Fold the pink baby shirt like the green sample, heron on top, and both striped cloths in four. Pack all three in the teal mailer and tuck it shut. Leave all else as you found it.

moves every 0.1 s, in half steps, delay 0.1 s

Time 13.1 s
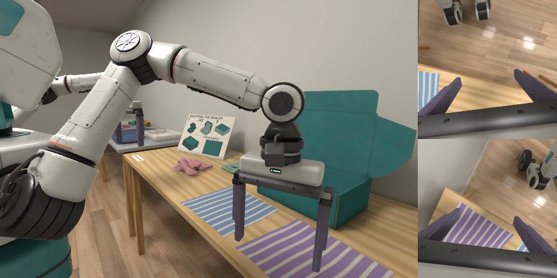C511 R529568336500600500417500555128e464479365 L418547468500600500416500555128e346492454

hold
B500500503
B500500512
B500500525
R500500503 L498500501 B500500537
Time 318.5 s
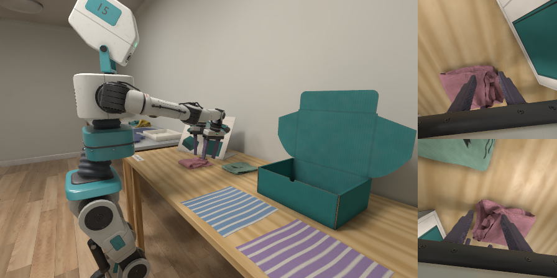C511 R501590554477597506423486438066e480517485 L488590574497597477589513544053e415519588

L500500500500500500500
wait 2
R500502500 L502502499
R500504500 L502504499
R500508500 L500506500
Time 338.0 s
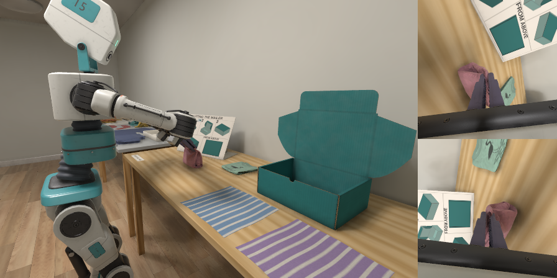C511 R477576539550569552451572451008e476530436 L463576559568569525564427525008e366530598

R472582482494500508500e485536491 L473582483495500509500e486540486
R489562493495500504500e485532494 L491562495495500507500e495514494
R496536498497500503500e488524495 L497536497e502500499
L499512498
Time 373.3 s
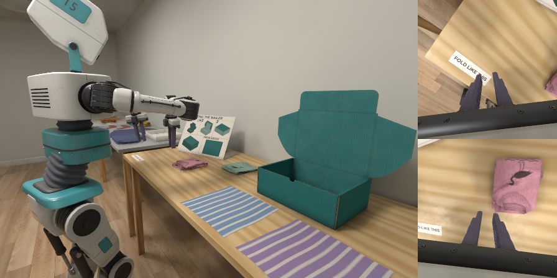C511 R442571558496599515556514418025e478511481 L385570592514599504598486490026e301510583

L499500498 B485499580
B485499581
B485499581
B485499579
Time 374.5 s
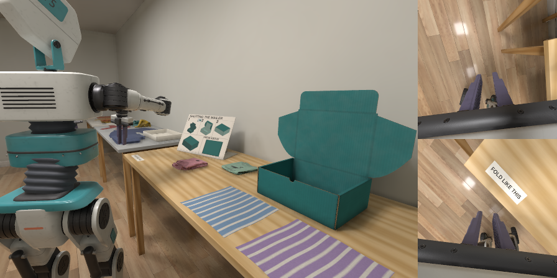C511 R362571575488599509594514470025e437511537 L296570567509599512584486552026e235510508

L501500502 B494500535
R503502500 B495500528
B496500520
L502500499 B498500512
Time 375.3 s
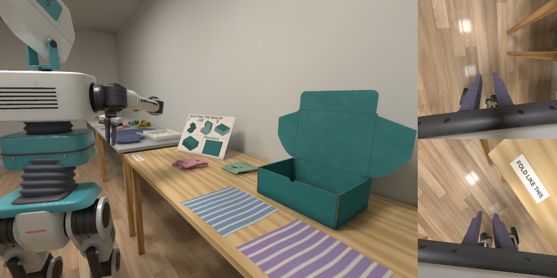C511 R351571571487599508597514479025e430511539 L286570556508599512579486560026e231510491

B464500500
B455500500
B448500499
B442500499
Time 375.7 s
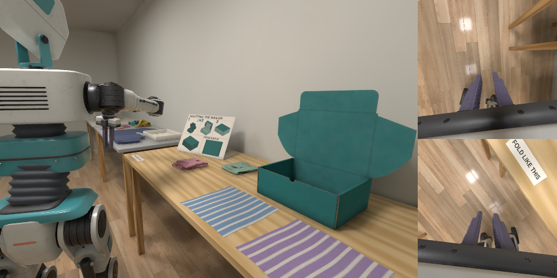C511 R355571552487599508597515479025e434511520 L290570537508599512579486560026e235510473

B438500499
B436500500
B434500500
B434500500
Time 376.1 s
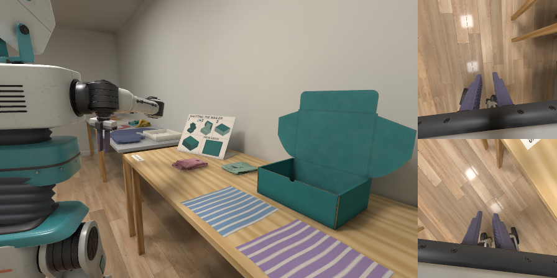C511 R360571527487599508597515479025e438511500 L295570513508599513579486560026e239510452

B436500499
B440500499
B445500499
B451500500
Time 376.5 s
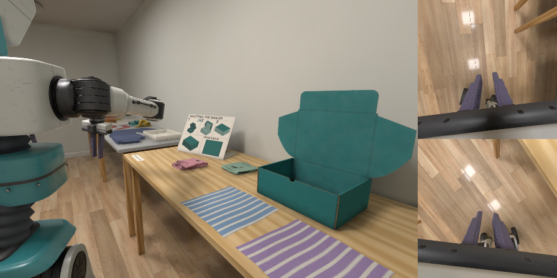C511 R366571497487599508597515479025e445511465 L301570483508599513579486560026e246510419

B458500500
B467500500
B476500500
B486500500
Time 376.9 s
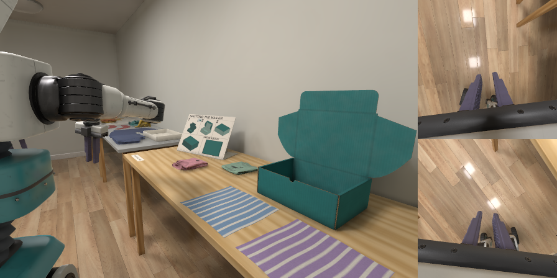C511 R369571482487599508597515479025e448511450 L304570467508599513579486560026e249510403

B495500499
B500500494
B499500487
B497500478
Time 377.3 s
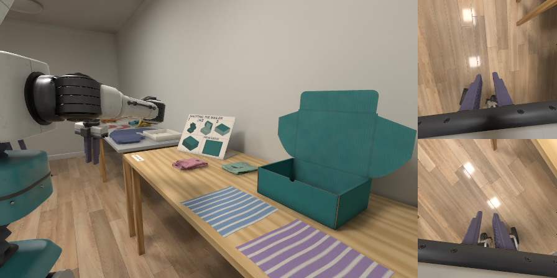C511 R371571481487599508596515477025e449511448 L306570467508599512580486559026e249510403

R503498497 L502498499 B495500470
L503500500 B493500462
B492500455
B491501449
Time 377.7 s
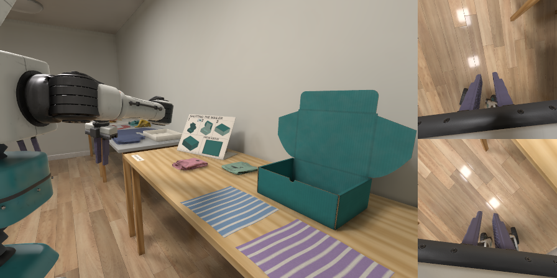C511 R387571477488599510593515466025e461511435 L321570471510599511586486549026e257510415

B491501443
R500500500 L501500502 B490501437
B489500432
R502500499 B488500427
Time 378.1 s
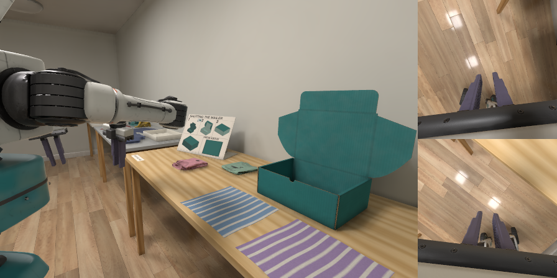C511 R411571466490599512585515449025e476511411 L345570474511599509594486532026e272510431

B488501424
B488501422
R500500500 B488501420
B487501419
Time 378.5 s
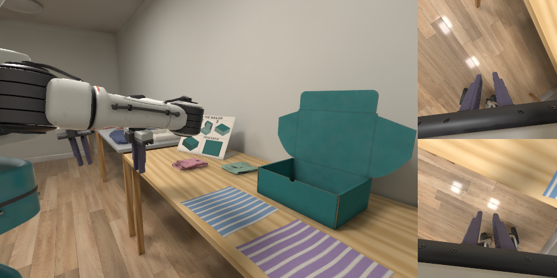C511 R435571450493599514572515432025e485511387 L372570471513599507598486511026e288510443

B487501419
B487501421
B488501422
B488501425
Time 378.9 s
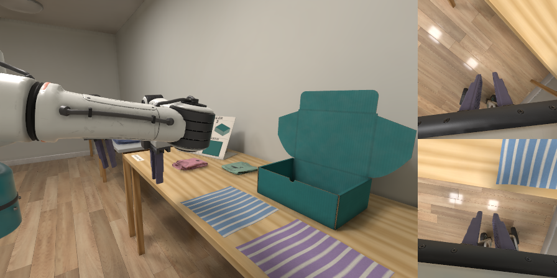C511 R460571422497599515551515415025e491511342 L405570460514599503598486484026e321510456

B488501428
B489501432
B490500437
B491500443
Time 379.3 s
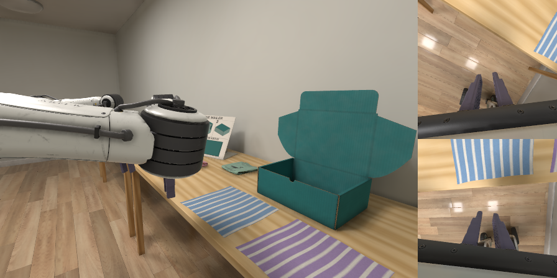C511 R473571396500599516531515406025e486511312 L427570445515599500592486463026e344510459

B492500449
R498500501 B493501456
L498500501 B494501463
R500500503 B496500471
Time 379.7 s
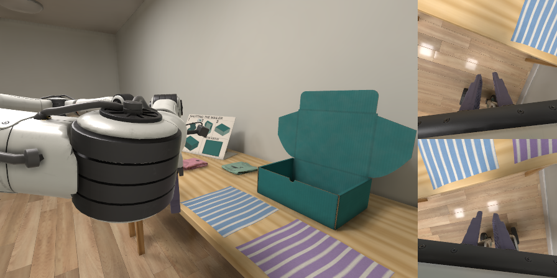C511 R478571378502599515518515403025e480512293 L440570432514599498586486451026e360510459

L498500501 B497500479
B498500487
R498500501 L498500501
B506500499
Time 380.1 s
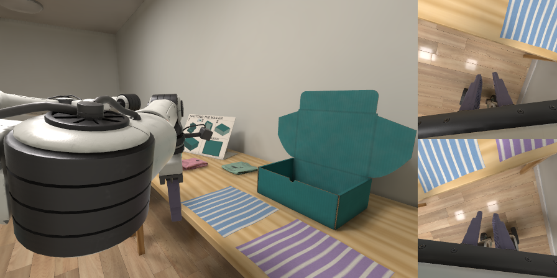C511 R480571372503599515514515402025e477511287 L444570428514599497584486447026e364510458

B516500500
B528500500
B539500500
B548500500
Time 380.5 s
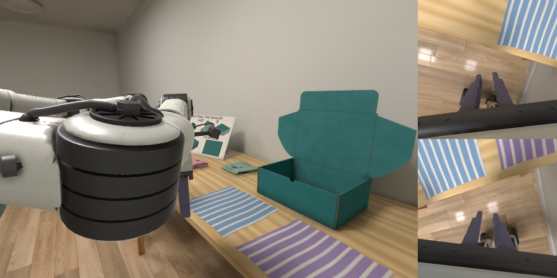C511 R489571378503599515514515402025e487511293 L453570434515599497584486447026e374510464

B555500500
B560500500
B563500499
B564500499
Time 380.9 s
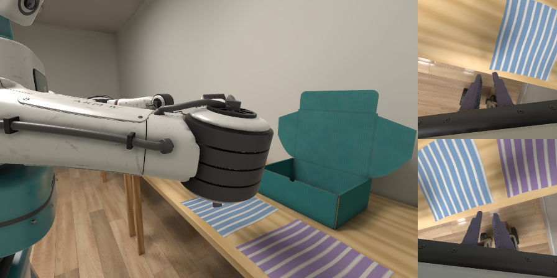C511 R511571392503599515514515402025e509511307 L476570448515599497584486447026e396510478

B563500500
B560500500
B555500500
B548500500
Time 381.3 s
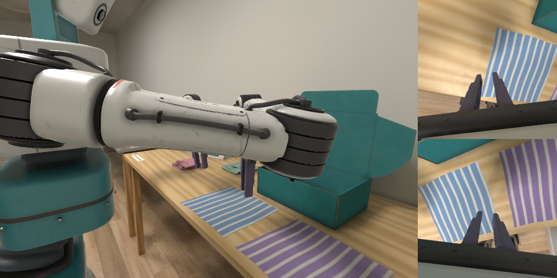C511 R534571406503599515513515402025e532511321 L499570462514599497584486447026e419510492

B539500500
B529500500
L497498500 B518500500
hold
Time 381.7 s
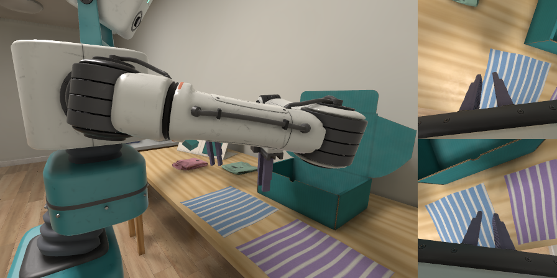C511 R546571413503599515513514402025e544511328 L511570469514599497584486447026e431510499

hold
hold
hold
hold
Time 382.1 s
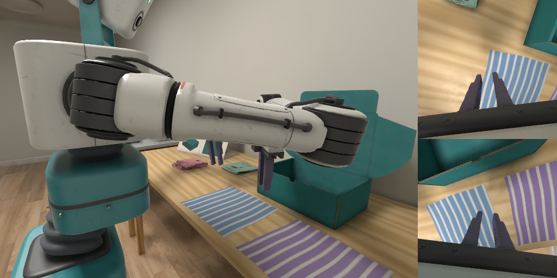C511 R546571413503599515514515402025e544511328 L510570469515599497584486447026e431510499

hold
hold
R497500500500496500500 L497500497500504500500
R495502497499490498500 L495502494502510499500
R488504492499480496500 L490504490503518500500
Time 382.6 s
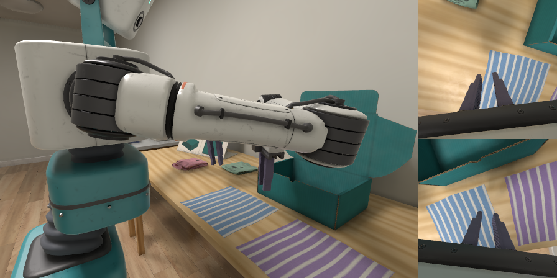C511 R546571413503599515515515402025e544511328 L510570469514599497583486446026e431510499

R484506490499472496500 L484506487503526500500
R482508491499468496500 L483508485504530499500
R481508490499468496500 L483508485506530501500
R481506490497468497500 L482508484504530502500
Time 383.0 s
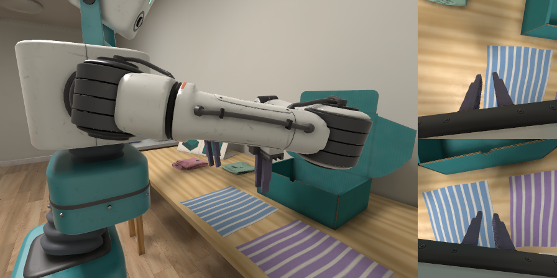C511 R542572411503599515537513408025e544512326 L507571466515599497570488429026e429510500

R483506488497468497500 L483508483503530500500
R481506490499468496500 L485508484503530500500
R481508490499468496500 L483506485504530499500
R482508491499470496500 L482506484504530499500
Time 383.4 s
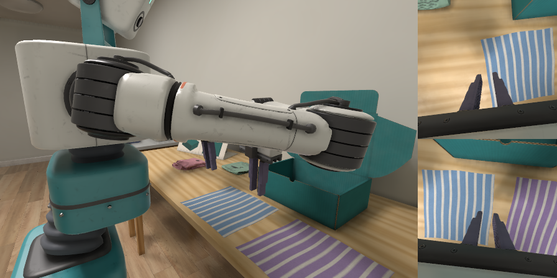C511 R538574409503599514559510420025e544512324 L503573463514599497551490415026e427511500

R484506490499470496500 L482508484503530500500
R483506488497468497500 L483508485503530500500
R483508488497468497500 L485506484503528500500
R481508490497468497500 L485506484504528499500
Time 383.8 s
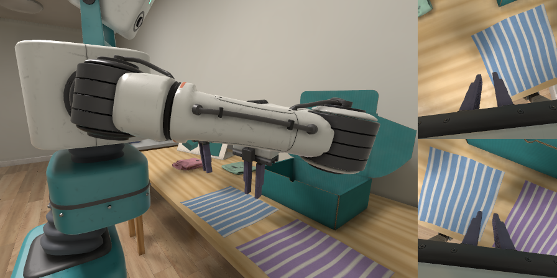C511 R534575407502599514577507436025e544512323 L499575459513599497530493405026e426511500

R481506490499470496500 L483508485506530501500
R481506490499470496500 L483508485504530502500
R483506488499468498500 L483506483503530500500
R483506488499468498500 L483506483503530500500
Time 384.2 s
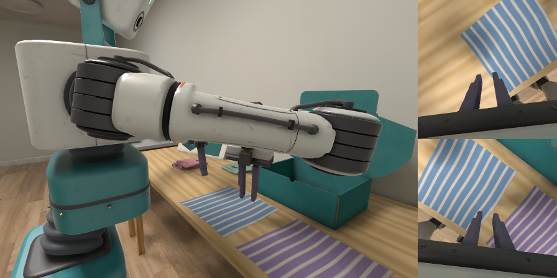C511 R530576405503599513588504453025e544513322 L496576456513599497511496401026e425512501

R481506490499468496500 L483508485503530500500
R482508491499468496500 L483508485503530500500
R482508491499470496500 L483508485503530500500
R481506490499470496500 L485508484504530499500
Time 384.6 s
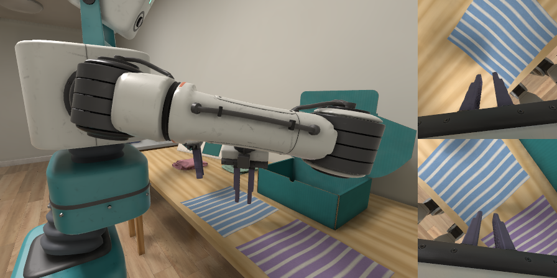C511 R526578402502599513598501480025e544513321 L491578452512599497484499401026e424512501

R483506488497468497500 L485506484504528499500e497494503
R484506490497468497500 L482506484503528500500
R482506491500468497500 L482508484503530500500
R481506490500468497500 L485508484503530500500
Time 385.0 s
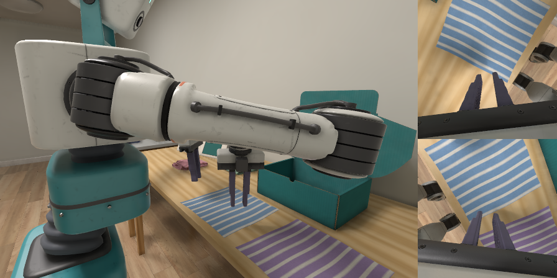C511 R522580400502599512600498504025e544513320 L487579449512599497462502407026e423512501

R483506488497468497500 L485506484503530500500
R481506490497470497500 L483506485503530500500
R481506490499470496500 L483508485503530500500
R481508490500468497500 L483508483503530500500
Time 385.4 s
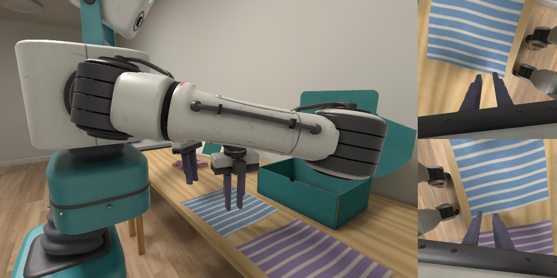C511 R518581398502599512596495528025e543513319 L484581446511599497442504419026e423512501

R484508490499468498500e502494496 L483506483503530500500
R483506488497468497500 L483506485503530500500
R482504491499470496500 L484506487502528499500
R486504493500478497500 L488506489502520499500
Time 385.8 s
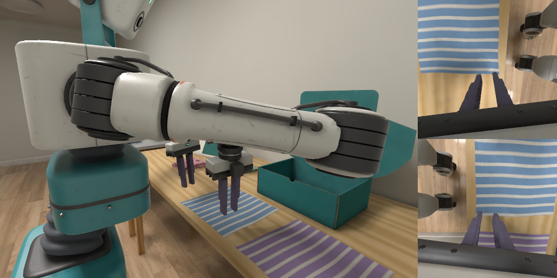C511 R514582395501599511586493551025e544512319 L480582442511599496425506434026e423513501

R492504496500486500500 L494504492503512500500
L496502495501506502500
L499500498500502500500
hold
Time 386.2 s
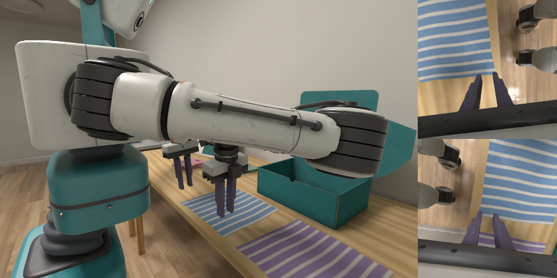C511 R512583394501599511581493559025e544512319 L478583441510599497419506441026e423513501

hold
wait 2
L498500501
hold
hold
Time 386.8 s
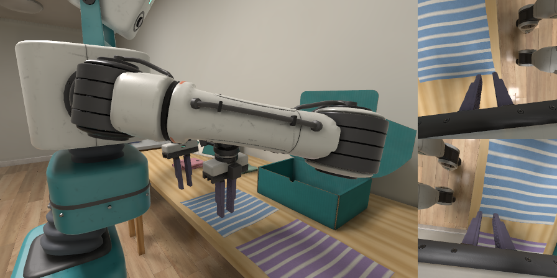C511 R512583395501599511581493558025e544512319 L478583441511599497419507441026e423513501

hold
R497508497499500498500 L500508497
R496516495 L499516496501500502500
R498526494497500500500 L498526494503498503500
R496534493494502499500 L498532491503498503500
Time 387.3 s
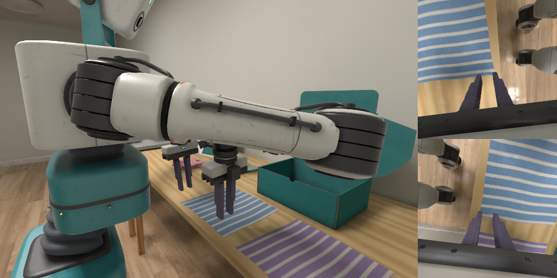C511 R512586394502599510581493558025e543514319 L478586440510599497420506441026e425515500

R495536494494502499500 L498536491503498503500
R494534492496502498500 L498534491503498503500
R496528493 L499528493e515506493
R496520495497500500500 L501520494501500502500e512504496
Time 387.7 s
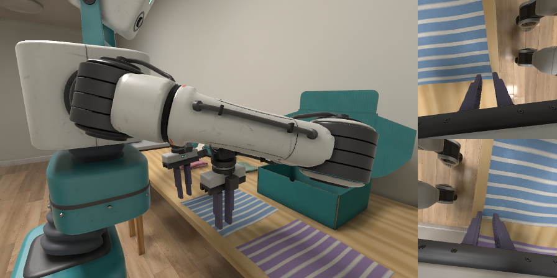C511 R511593392502600507582494557025e543518321 L477593438507600499420505440026e428518498

R499510498 L502510499
hold
hold
hold
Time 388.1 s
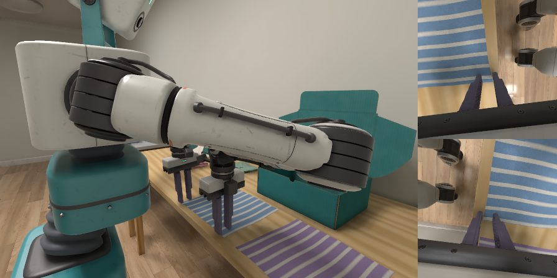C511 R511595392502600506582495558025e542518322 L478595438507600500420505440026e429519498

R500500500
R500502500
R500504500 L500504500
R500508500 L500508500
R498510501 L500510500
R498510501 L500510500
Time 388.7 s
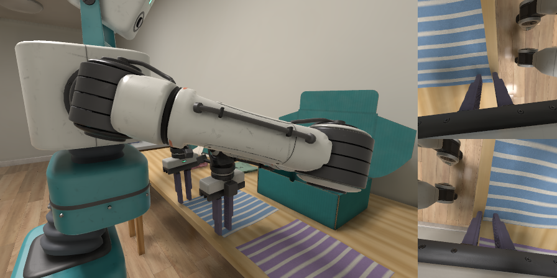C511 R511596392502600506582495558025e542519322 L478596438507600500420505440026e428520498

R500510500 L500512500500500503500
R500512500502502499500 L499512498
R500512500 L499510498500498500500
R500500500500500500500 L500500500500500500500
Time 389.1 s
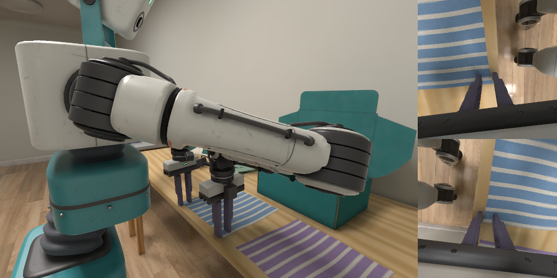C511 R510598392503600506582494557025e542520322 L478598438506600500420504440026e429520497

hold
L500500500
hold
hold
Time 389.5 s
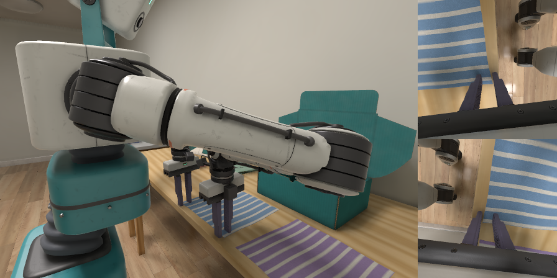C511 R510598392503600506582494557025e542520322 L478598438505600500420504440026e429520497

hold
hold
R499502498 L500502500
hold
R500504500 L500504500
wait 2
R500504500500500500497 L500504500500498500496
hold
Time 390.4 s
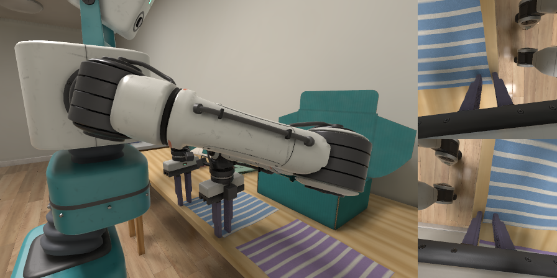C511 R510598392503600506582494557025e542520322 L478598438505600500420504440026e429520497

R501504502500500500493 L501504502500500497493
R505504503 L503504503
R509504505502500499496 L507504505502500499493
R511502507 L508504506
